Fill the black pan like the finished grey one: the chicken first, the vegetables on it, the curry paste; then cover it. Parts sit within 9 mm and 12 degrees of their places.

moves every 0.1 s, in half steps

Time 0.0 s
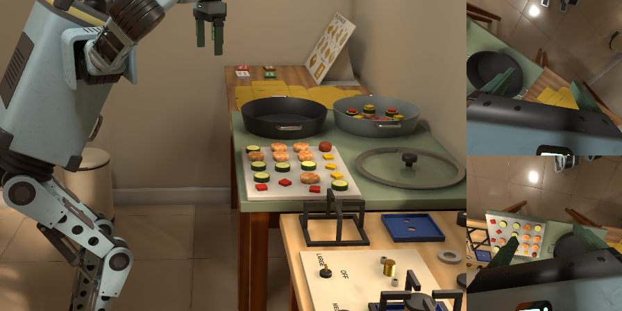C521 R486581654501600500459500591110e449548590 L482590744500600500459500591110e426548796

hold
hold
B501497498
B501494496
B501492494
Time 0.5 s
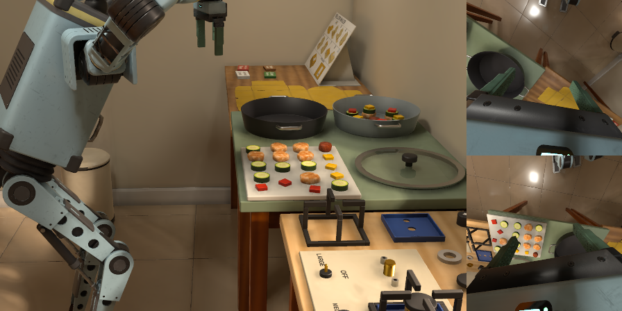C521 R487581653501600500459500591110e449548588 L483590743500600500459500591110e428548795

B502489493
B503487491
B503484489
B503482487
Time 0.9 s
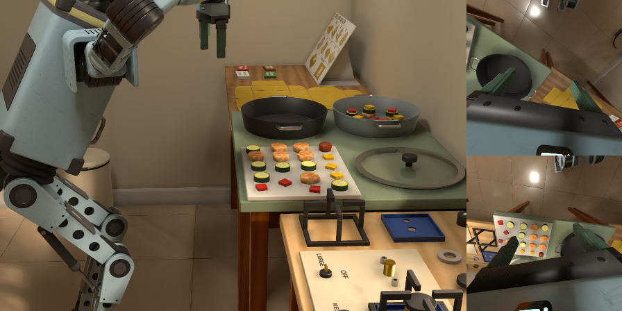C521 R489581644501600500462500593110e449548582 L488590734500600500462500593110e433548789

B504479486
B504477484
B505475483
B505473481
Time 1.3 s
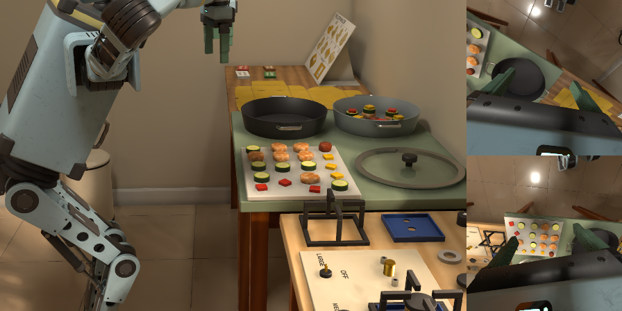C521 R492581629501600500467500594110e449548570 L496590719500600500467500594110e443548777

B505471480
B505469479
B506467478
B506466476
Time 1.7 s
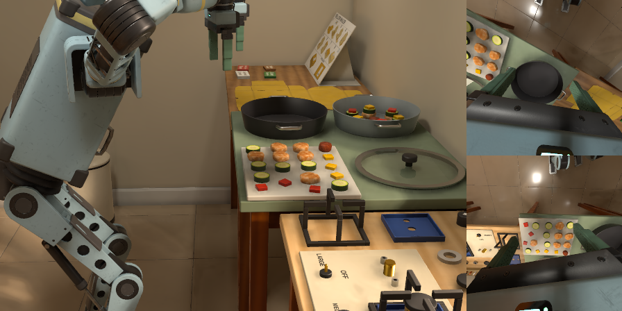C521 R494581610501600500473500596110e448548554 L504590699500600500473500596110e455548761

B506465475
B506463475
B507462475
B507461474
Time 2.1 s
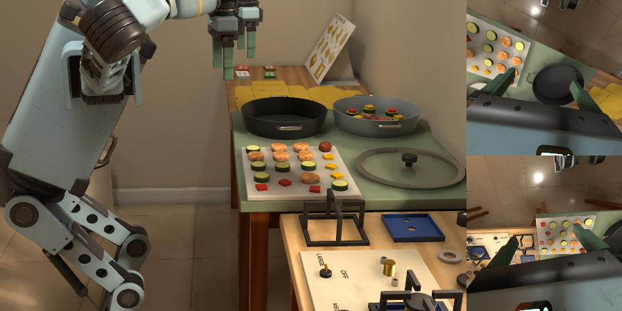C521 R496581587501600500481500598110e445548535 L512590675500600500481500598110e468548741

B507461473
B507460472
B507460472
B506460472
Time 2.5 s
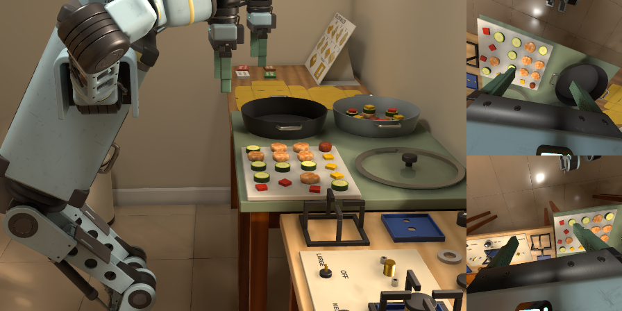C521 R496581562501600500489500599110e441548515 L520590649500600500489500599110e481548718

B506460472
B507460473
B507460473
B507461473
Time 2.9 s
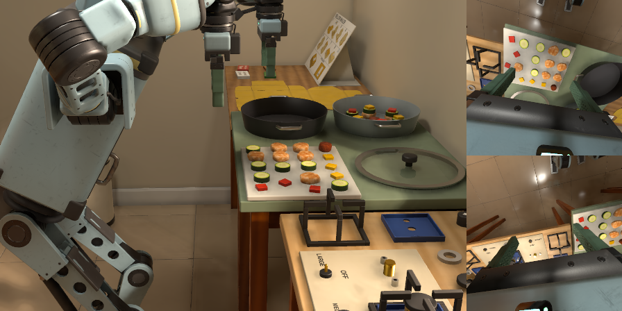C521 R493581538501600500497500600110e434548495 L524590622500600500497500600110e491548694

B507462473
B506463475
B506463476
B506465476
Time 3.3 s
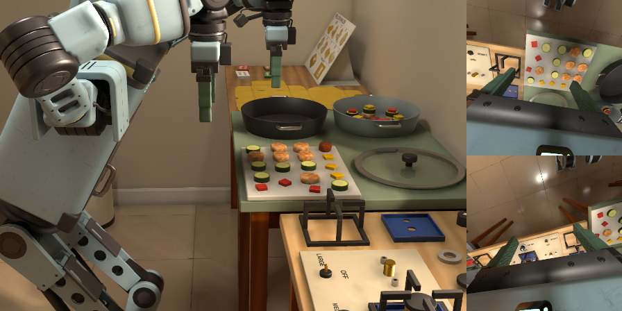C521 R489581515501600500505500600110e427548477 L526590597500600500505500600110e499548671

B506467476
B506468478
B505470480
B505472481
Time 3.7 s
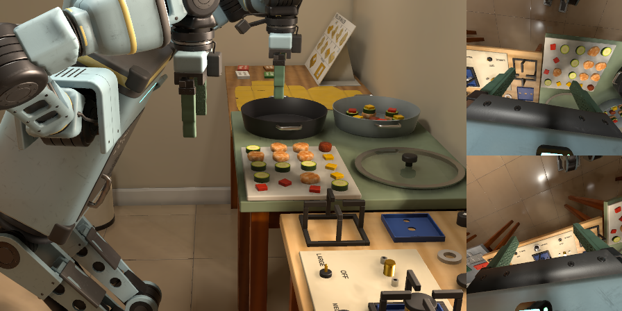C521 R484581496501600500512500599110e420548462 L527590575500600500512500599110e505548651

B505474481
B504475483
B504478485
B504480487
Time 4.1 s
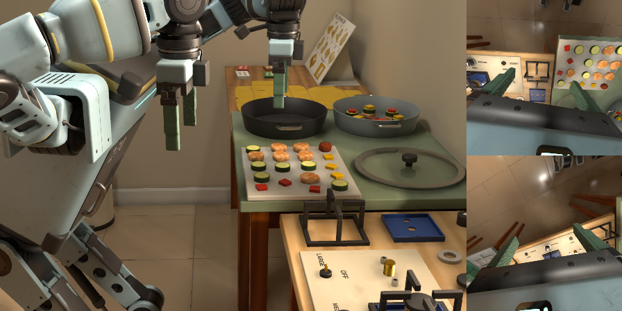C521 R479581482501600500517500599110e413548450 L526590559500600500516500599110e508548635

B503483488
B503485490
B502488491
B502490493
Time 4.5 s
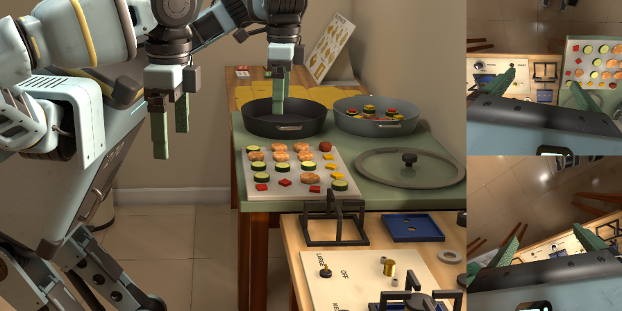C521 R476581474501600500519500598110e409548444 L525590549500600500519500598110e510548625

B501493495
B501496497
hold
hold
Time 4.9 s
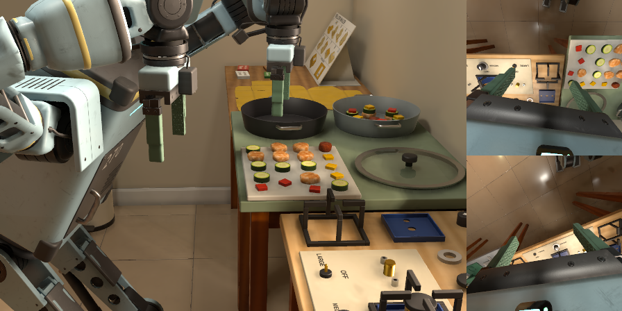C521 R476581472501600500520500598110e407548442 L525590547500600500520500598110e510548622

hold
hold
hold
L507514512500500500460
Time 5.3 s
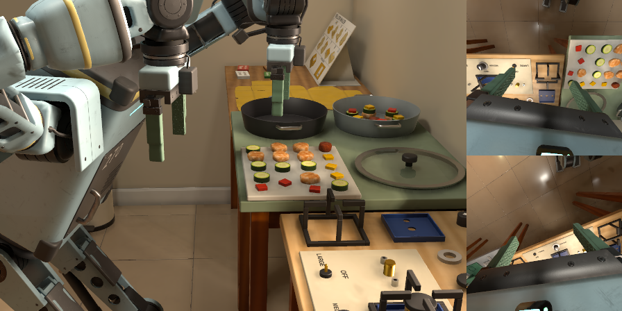C521 R476581472501600500520500598110e408548442 L525590547500600500520500598110e510548622

L515528531500502500460
L524546550500506500462
L530558562500510500500
L533566570500512500500e521532569
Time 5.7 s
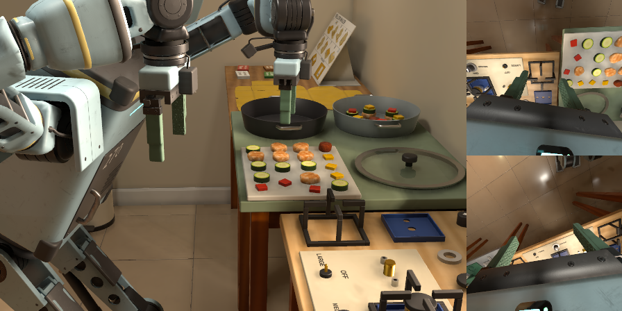C521 R476581472501600500520500598110e407548442 L531601559500600500525500597063e514553632

L534568574500514500500e517536574
L535570576500514500500e515540571
L535572576500514500500e511542569
L537572575500514500500e505540565
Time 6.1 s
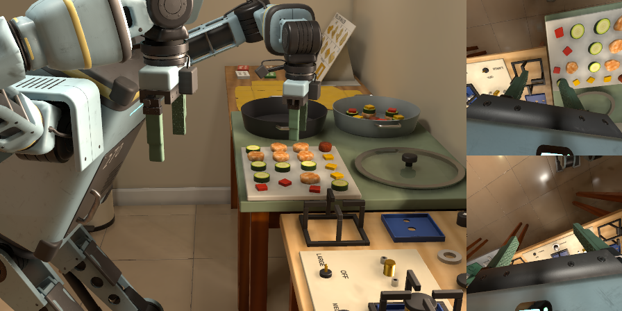C521 R476581472501600500520500598110e407548442 L538616575500600500536500593063e517561648

L537572575501514502500
L534570574501514502500
L533572572500514500500
L530574565500512500500
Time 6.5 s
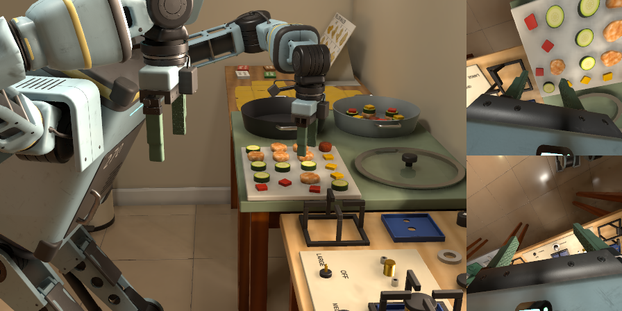C521 R476581472501600500520500598110e407548442 L546632591500600500545500589063e517571661

L526572556502512499500e494532539
L517560537
L510544520
L505524506500500500500
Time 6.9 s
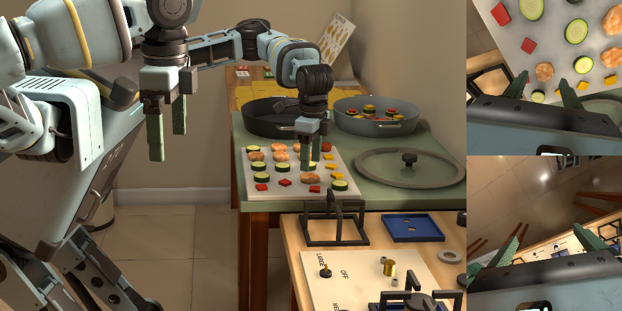C521 R476581472501600500520500598110e407548442 L549644598500600500549500587063e517577667

L503508500
hold
hold
L499518498
L499536498500502500497
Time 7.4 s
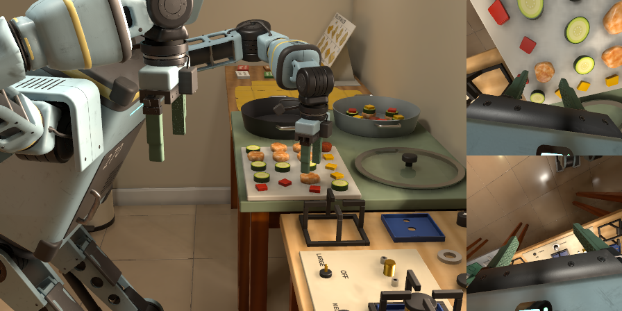C521 R476581472501600500520500598110e408548442 L549645597500600500549500587063e517578667

L498542501
L500534500500500500497
L500520500
L500506500500500500497
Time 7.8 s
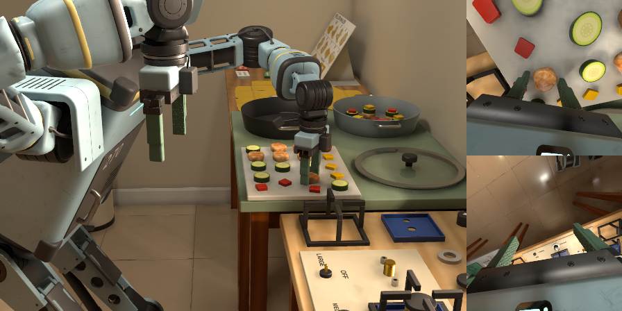C521 R476581472501600500520500598110e408548442 L549652597500600500550500587057e518582666

hold
L500500500500500500497
hold
L500500500500500500497
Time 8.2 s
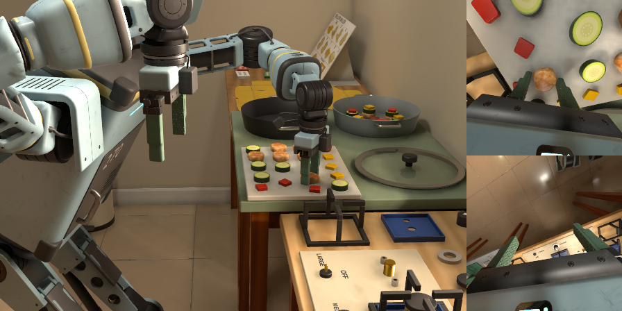C521 R476581472501600500520500598110e408548442 L549652597500600500550500587051e518582666

hold
L500500500500500500497
hold
L500500500500500500497
hold
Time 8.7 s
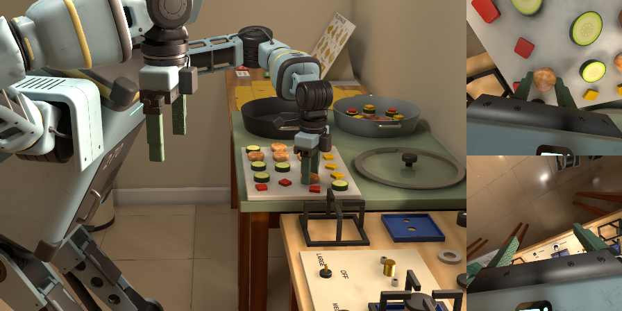C521 R476581472501600500520500598110e408548442 L549652597500600500550500587044e518582666

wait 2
L500478500
L500456503e496472505
L499434513
L498424531
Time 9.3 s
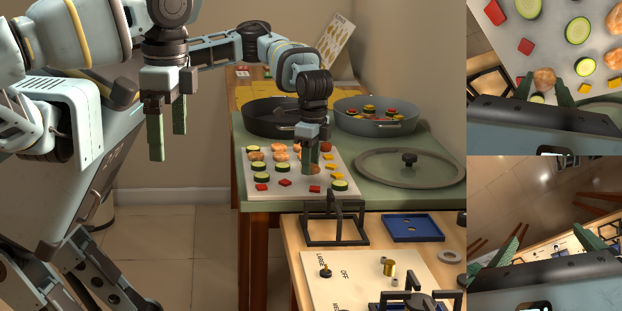C521 R476581472501600500520500598110e407548442 L549644598500600500550500587044e517578668

L496438562
L494462591
L493484606e450500584
L496496610e448504578
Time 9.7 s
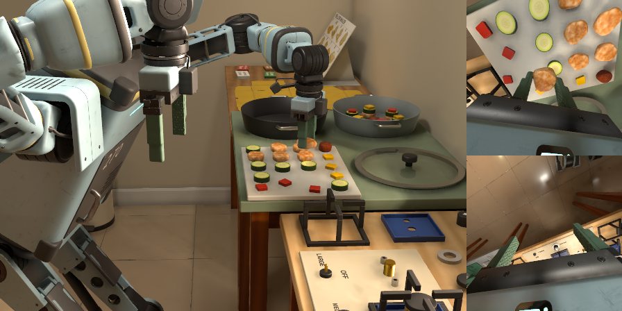C521 R476581472501600500520500598110e408548442 L548635616500600500550500587044e508575682

L496500610e442510577
L494500608
L493502609
L493500609500500500500
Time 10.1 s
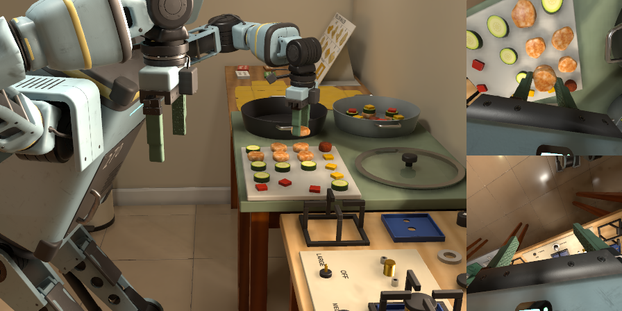C521 R476581472501600500520500598110e407548442 L547635640500600500550500587044e496579698

L494500608
L496500610
L494502608
L494502611
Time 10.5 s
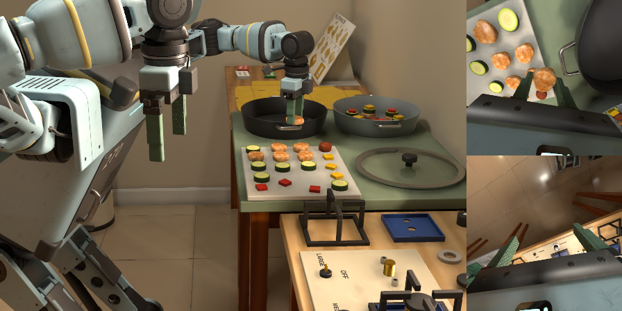C521 R476581472501600500520500598110e407548442 L546635663500600500550500587044e483584708

L494500611
L494500608
L494500608
L494502608
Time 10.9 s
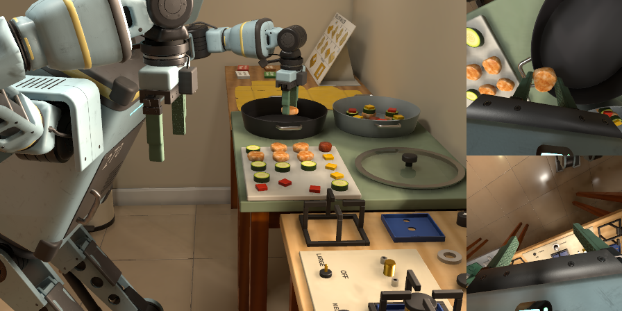C521 R476581472501600500520500598110e407548442 L545635687500600500550500587044e472588713

L494500608
L494500608500500500500
L493500609
L494502608
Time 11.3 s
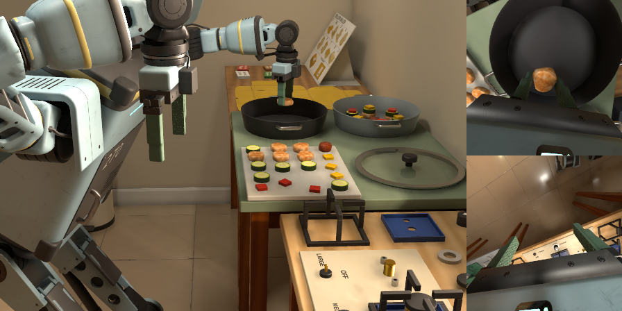C521 R476581472501600500520500598110e407548442 L544635711500600499550501587044e467590715

L495504602
L497508591
L498516568
L499520543
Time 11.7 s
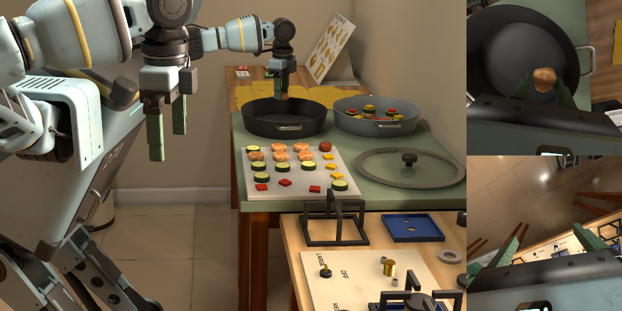C521 R476581472501600500520500598110e407548442 L543637730500600499550501587044e467590715

L500514520
hold
hold
hold
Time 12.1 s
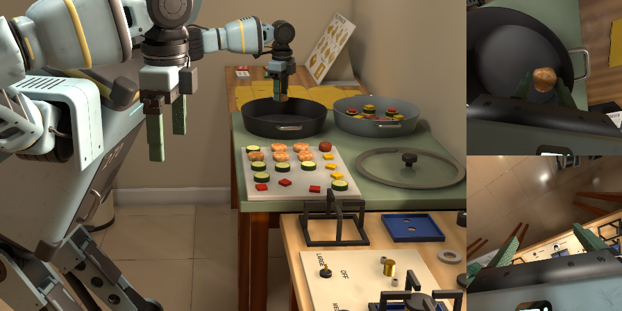C521 R476581472501600500520500598110e407548442 L543639733500600500550500587044e468590715

L503518498
L505538496
L505554496
L505560496
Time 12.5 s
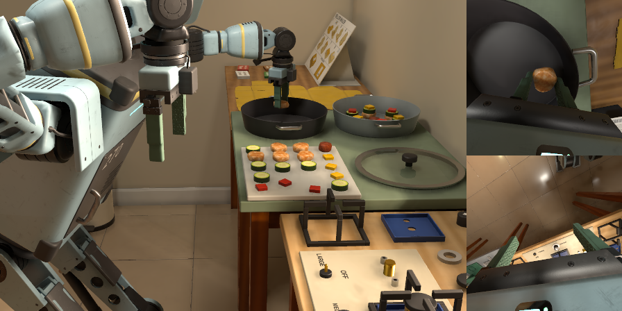C521 R476581472501600500520500598110e407548442 L543646732500600500550500587044e468591715

L503552498
L502536499
L500518500
L500506500500500500510
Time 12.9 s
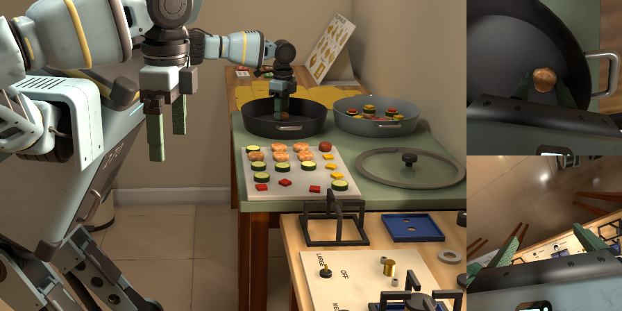C521 R476581472501600500520500598110e407548442 L544654732500600500550500587044e469592715

L500502500
hold
hold
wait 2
L500480500
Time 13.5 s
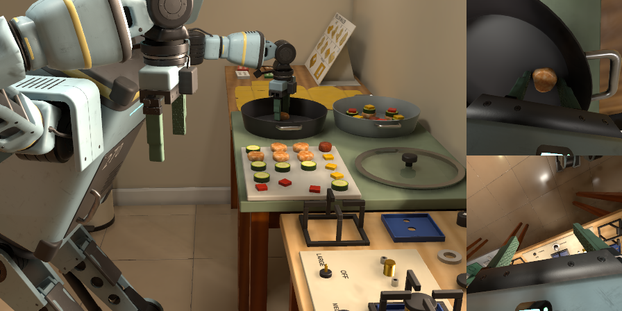C521 R476581472501600500520500598110e407548442 L544655732500600500550500587054e469592715

L500458497500500500508
L501434487
L501424474
L503434446500502500500
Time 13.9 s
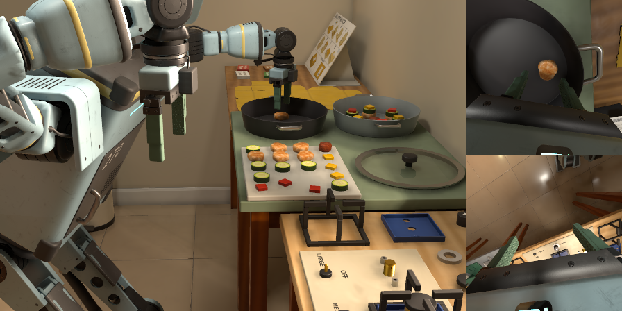C521 R476581472501600500520500598110e407548442 L544642729500600500550500587062e468591715

L507456418500504500500
L510476401501504502500
L511492396500504500500
L509500394500504500500
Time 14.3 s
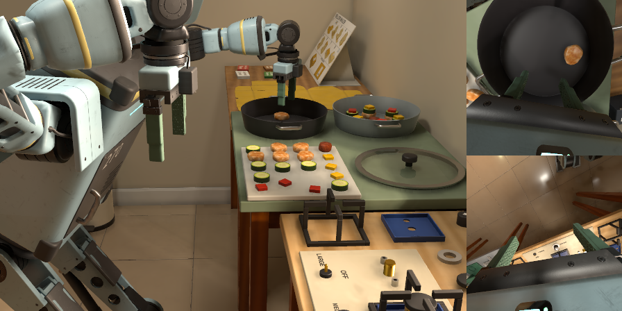C521 R476581472501600500520500598110e407548442 L546636710500600501552499585062e469590715

L509502394500504500500
L510502391498504501500e531490488
L509502394498504501500e535488487
L509500394500504500500e540490483
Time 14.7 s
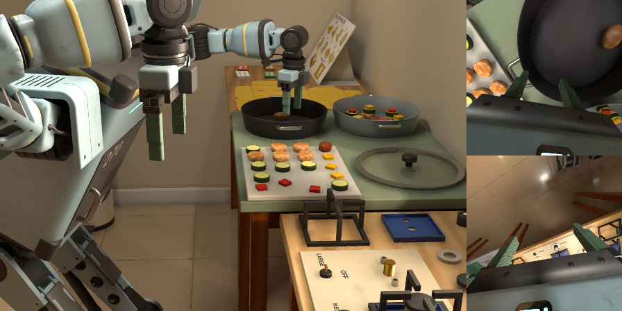C521 R476581472501600499520500598110e407547442 L547636689500600500554500584062e475588712

L509500394500504500500e546494479
L511500393498504501500e550492473
L511506396498504501500e550490471
L509520407499504498500e546490471
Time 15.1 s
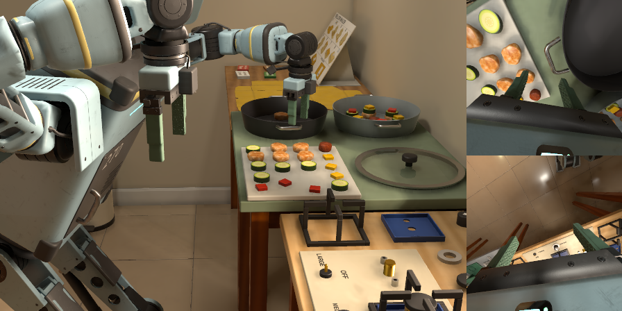C521 R476581472501600500520500598110e408548442 L550637663500600501557500582062e486586706

L506536424e539500472
L503544453500502500500
L502542479
L501526494
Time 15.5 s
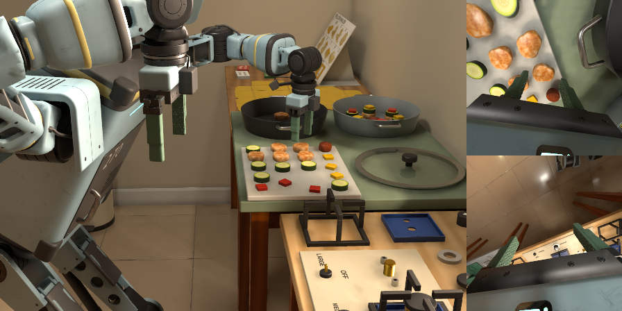C521 R476581472501600500520500598110e407548442 L550645652500600501558499581062e492587702

hold
hold
hold
L500514500
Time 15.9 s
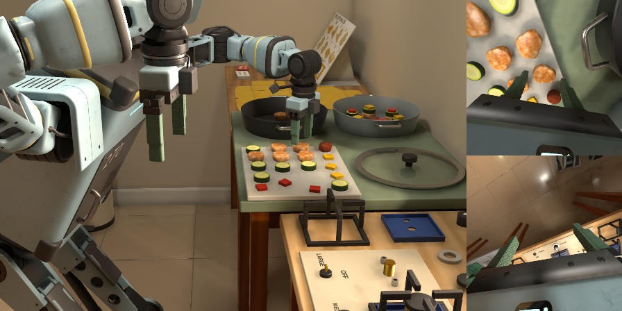C521 R476581472501600500520500598110e407548442 L550646652500600500559499581062e492588702

L502530499498500501497
L502532499
L502526499500500500497
L500514500
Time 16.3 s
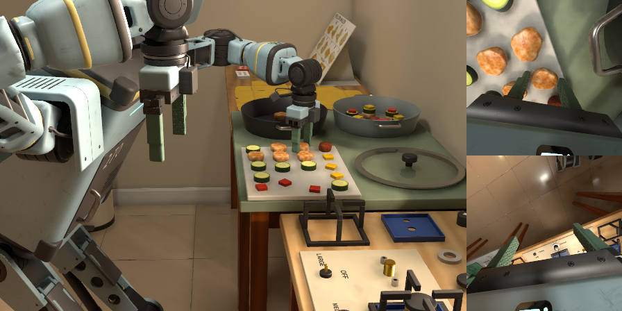C521 R476581472501600500520500598110e408548442 L551653652500600500559500581056e492590702

L500504500499500498497
hold
L500500500500500500497
hold
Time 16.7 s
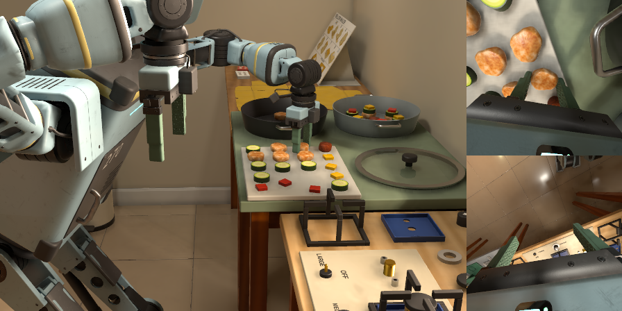C521 R476581472501600500520500598110e407548442 L551653652500600500559500581050e492590702

L500500500500500500497
hold
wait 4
L500480500
L498458501
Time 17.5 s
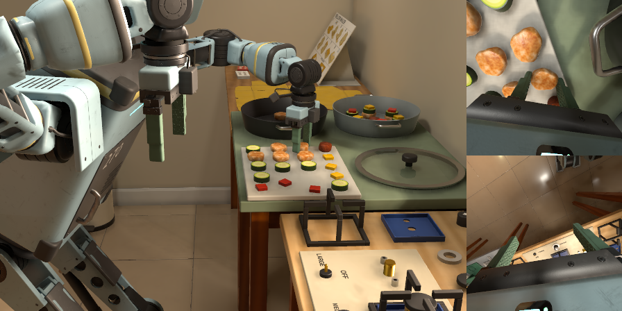C521 R476581472501600500520500598110e407548442 L551652652500600500559500581049e492590702

L495434511
L491424529
L482438557
L474462583
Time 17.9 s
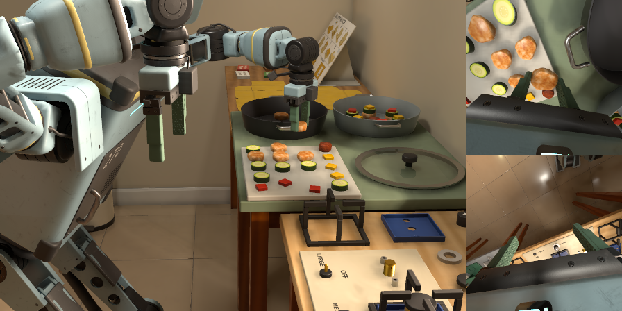C521 R476581472501600500520500598110e407548442 L549637658501600500559500581049e487587706

L467484598
L465496602
L465500602
L467500604
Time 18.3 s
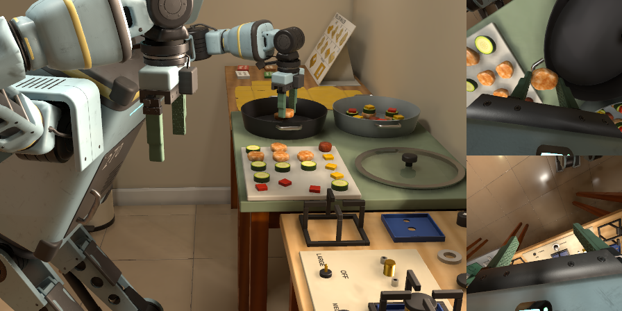C521 R476581472501600500520500598110e407548442 L542635680500600499559500581049e472589714

L467500604501500502500
L467500601
L467500601
L467502601e452512513
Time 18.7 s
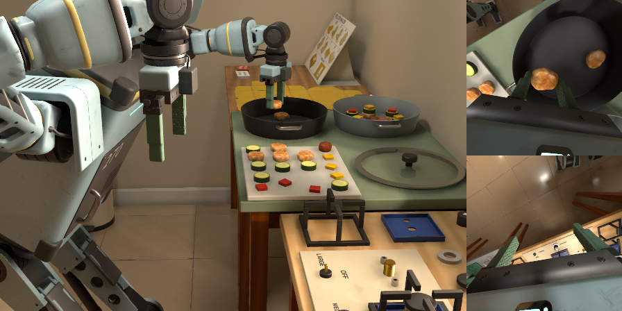C521 R476581472501600500520500598110e407548442 L534635702500600500559500581049e459591718

Re501502502 L467504598e459516508
L472508587
L479514563
L487520539
